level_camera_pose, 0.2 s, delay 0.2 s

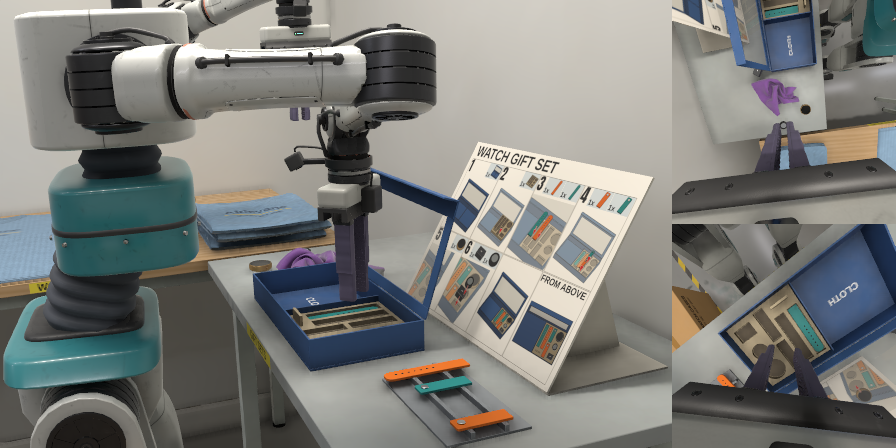R 12 365 1098, 0 100 0, 42 0 91, 36. L -76 134 1483, 0 100 0, -95 0 -32, 12. Base. Camera 447, -1 23 97, 100 4 0
R503591525500600500542500591036 L481533621500600500405500468012 B500500500

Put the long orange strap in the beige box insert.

R507590510500600500593500537036
